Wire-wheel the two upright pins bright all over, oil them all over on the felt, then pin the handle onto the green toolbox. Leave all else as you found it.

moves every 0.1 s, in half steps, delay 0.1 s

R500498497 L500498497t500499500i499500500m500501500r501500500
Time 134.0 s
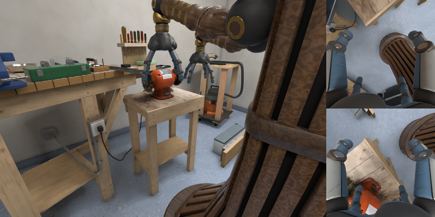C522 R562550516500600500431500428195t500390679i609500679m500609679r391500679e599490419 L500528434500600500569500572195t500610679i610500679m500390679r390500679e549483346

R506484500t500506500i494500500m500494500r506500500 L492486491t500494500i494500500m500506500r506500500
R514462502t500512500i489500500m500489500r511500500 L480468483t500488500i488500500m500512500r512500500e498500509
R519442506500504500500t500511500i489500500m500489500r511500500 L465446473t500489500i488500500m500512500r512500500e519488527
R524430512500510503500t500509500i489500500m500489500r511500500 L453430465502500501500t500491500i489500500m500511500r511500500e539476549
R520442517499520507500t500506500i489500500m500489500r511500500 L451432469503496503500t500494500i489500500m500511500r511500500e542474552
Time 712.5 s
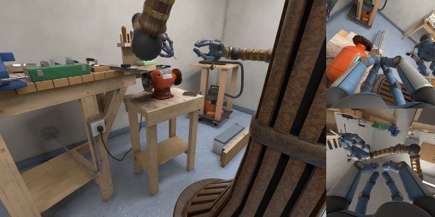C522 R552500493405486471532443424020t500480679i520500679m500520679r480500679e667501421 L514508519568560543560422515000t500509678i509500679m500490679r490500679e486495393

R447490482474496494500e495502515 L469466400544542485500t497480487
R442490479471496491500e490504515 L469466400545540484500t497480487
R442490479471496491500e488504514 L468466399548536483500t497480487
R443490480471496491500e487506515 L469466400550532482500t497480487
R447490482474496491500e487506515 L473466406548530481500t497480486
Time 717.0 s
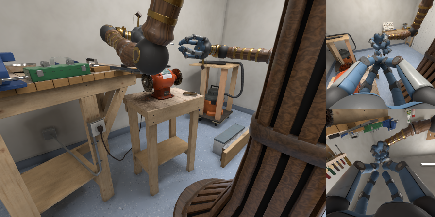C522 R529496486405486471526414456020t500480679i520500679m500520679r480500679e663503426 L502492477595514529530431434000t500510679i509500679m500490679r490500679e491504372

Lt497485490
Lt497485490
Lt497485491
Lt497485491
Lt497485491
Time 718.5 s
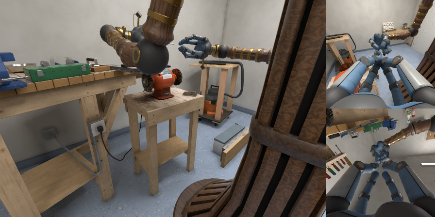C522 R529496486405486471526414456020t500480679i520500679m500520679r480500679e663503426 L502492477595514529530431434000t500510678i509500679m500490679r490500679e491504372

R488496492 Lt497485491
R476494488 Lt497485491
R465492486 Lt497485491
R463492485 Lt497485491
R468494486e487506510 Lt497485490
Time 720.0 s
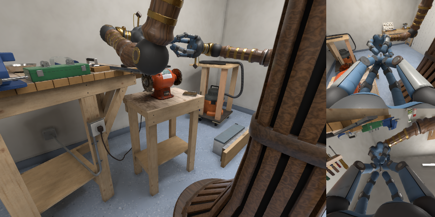C522 R517494481405486471526414456020t500480679i520500679m500520679r480500679e657505428 L502492477595514529530431434000t500510679i509500679m500490679r490500679e491504372

Lt497485491
Lt497485491
Lt497485490
Lt497485490
Lt497485490
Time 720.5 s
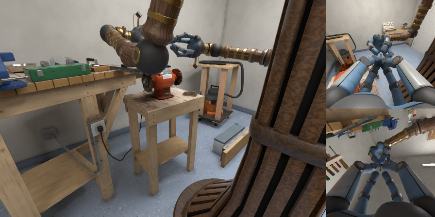C522 R517494481405486471526414456020t500480679i520500679m500520679r480500679e657505428 L502492477595514529530431434000t500510678i509500679m500490679r490500679e491504372

Lt497485491
Lt497485491
Lt497485491
Lt497485491
Lt497485491
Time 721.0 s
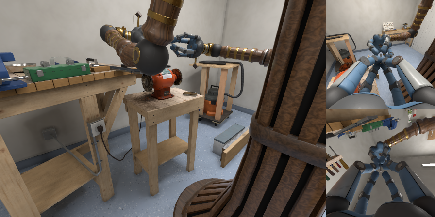C522 R517494481405486471526414456020t500480679i520500679m500520679r480500679e657505428 L502492477595514529530431434000t500510678i509500679m500490679r490500679e491504372

Lt497485491
Lt497485491
Lt497485491
Lt497485491
Lt497485491
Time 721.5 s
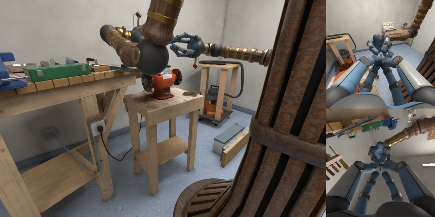C522 R517494481405486471526414456020t500480679i520500679m500520679r480500679e657505428 L502492477595514529530431434000t500510679i510500679m500490679r490500679e491504372

Lt497485490
Lt497485490
Lt497485490
Lt497485491
Lt497485491
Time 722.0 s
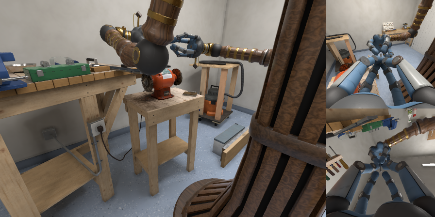C522 R517494481405486471526414456020t500480679i520500679m500520679r480500679e657505428 L502492477595514529530431434000t500510678i509500679m500490679r490500679e491504372

Lt497485491
Lt497485491
Lt497485491
Lt497485491
Lt497485491
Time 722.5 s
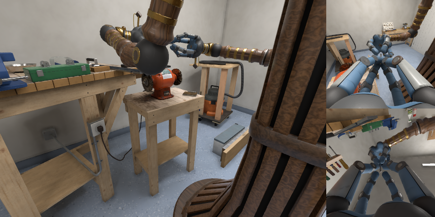C522 R517494481405486471526414456020t500480679i520500679m500520679r480500679e657505428 L502492477595514529530431434000t500510679i509500679m500490679r490500679e491504372

Lt497485491
Lt497485491
Lt497485491
Lt497485491
Lt497485491
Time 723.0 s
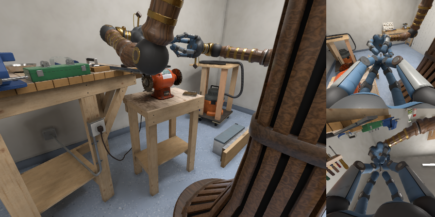C522 R517494481405486471526414456020t500480679i520500679m500520679r480500679e657505428 L502492477595514529530431434000t500510679i510500679m500490679r490500679e491504372

Rt500501500i499500500r501500500 Lt497485491
R500498497t500505500i495500500m500495500r506500500 Lt497485490
R498498496 Lt497485490i480501487
Rt500505500i494500500m500495500r506500500 Lt497485491
R500498497t500505500i494500500m500494500r507500500 Lt497485491
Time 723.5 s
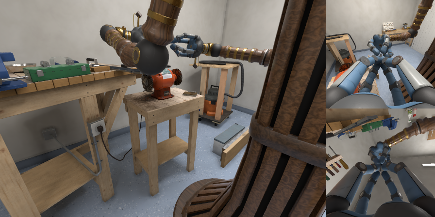C522 R516494481405486471526414456012t500485679i516500679m500517679r484500680e657505428 L502492477595514529530431434000t500510678i509500679m500490679r490500679e491504372

Rt500505500i494500500m500495500r506500500 Lt497485491
Rt500506499i494500499m500494499r507500499 Lt497485491
Rt500506499i493500499m500493499r507500498 Lt497485491
Rt500501499i498500499m500493499r503500498 Lt497485491
Rt500503498i494500497m500496497r506500496 Lt497485491
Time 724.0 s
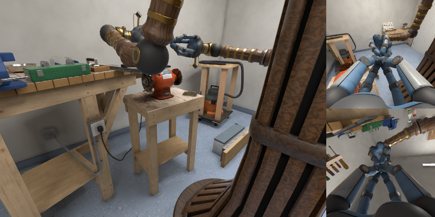C522 R516494481405486471526414456002t500489680i511500681m500511681r489500681e657505428 L502492477595514529530431434000t500510679i509500679m500490679r490500679e491504372

Rt500506496i490500494m500492494r511500494 Lt497485491i480500487
Rt500508496i490500494 Lt497485491
Lt497485491
Rt500506497r510499495 Lt497485491
Lt497485490
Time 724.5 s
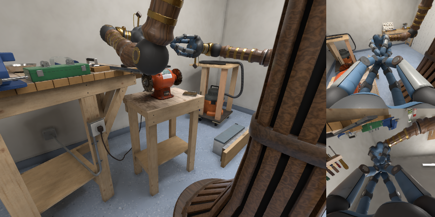C522 R516494481405486471526414456001t500490679i511500680m500511679r490500680e657505428 L502492477595514529530431434000t500510679i510500679m500490679r490500679e491504372

Lt497485490
Lt497485491
Lt497485491
Lt497485491
Lt497485491
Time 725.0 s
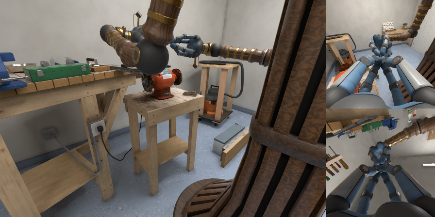C522 R516494481405486471526414456002t500490679i511500680m500511679r490500680e657505428 L502492477595514529530431434000t500510679i509500679m500490679r490500679e491504372

Lt497485491
Lt497485491
Lt497485491
Lt497485491
Lt497485491
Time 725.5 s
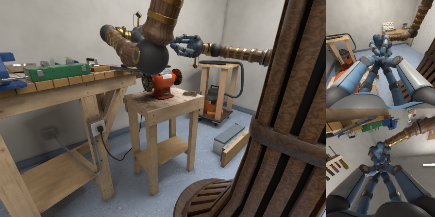C522 R516494481405486471526414456002t500490679i511500680m500511679r490500680e657505428 L502492477595514529530431434000t500510679i510500679m500490679r490500679e491504372

Lt497485491
Lt497485491
Lt497485490
Lt497485490
Lt497485491
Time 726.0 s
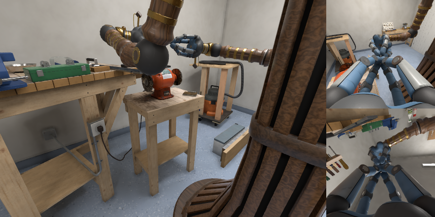C522 R516494481405486471526414456002t500490679i511500680m500511679r490500680e657505428 L502492477595514529530431434000t500510678i509500679m500490679r490500679e491504372

Lt497485491
Lt497485491
Lt497485491
Ri490498494 Lt497485491
Lt497485491
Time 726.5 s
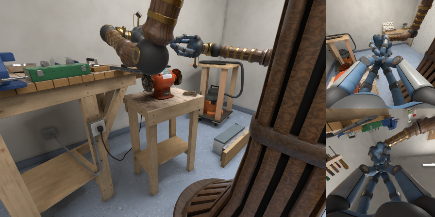C522 R516494481405486471526414456002t500490679i511500680m500511679r490500680e657505428 L502492477595514529530431434000t500510679i509500679m500490679r490500679e491504372

Lt497485491
Lt497485491
Lt497485491
Lt497485491
Lt497485491
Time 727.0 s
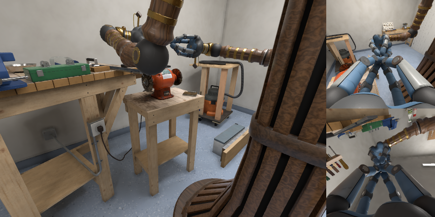C522 R516494481405486471526414456002t500490679i511500679m500511679r490500680e657505428 L502492477595514529530431434000t500510679i510500679m500490679r490500679e491504372

Lt497485491
Lt497485491
Rt500506496i491499495m501493496r510499494 Lt497485491
Lt497485490
Lt497485490
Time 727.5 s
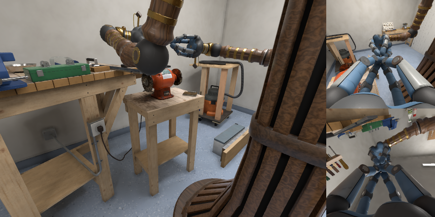C522 R516494481405486471526414456002t500490679i511500679m500511679r490500680e657505428 L502492477595514529530431434000t500510679i510500679m500490679r490500679e491504372

Lt497485491
Lt497485491
Lt497485491
Lt497485491
Lt497485491
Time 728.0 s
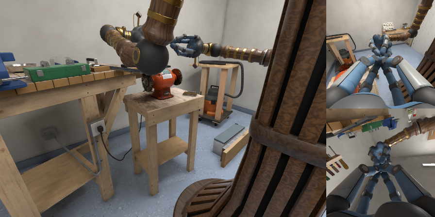C522 R516494481405486471526414456002t500490679i511500680m500511679r490500680e657505428 L502492477595514529530431434000t500510679i510500679m500490679r490500679e491504372

Lt497485491
Lt497485491
Lt497485491
Lt497485491
Lt497485490
